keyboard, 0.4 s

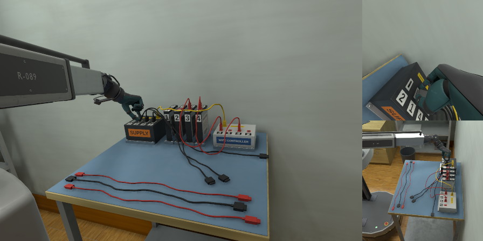R -223 281 948, 38 92 -6, 33 -8 94, 0, tips 15 34 121, 16 65 122, 7 33 70, -8 29 64, -18 31 56. Base. Camera 386, -3 31 95, 100 9 0

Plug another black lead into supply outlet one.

> z17 thumb 0 -12 1 index -1 8 1 middle -1 2 14 ring 0 1 8 little -1 1 11
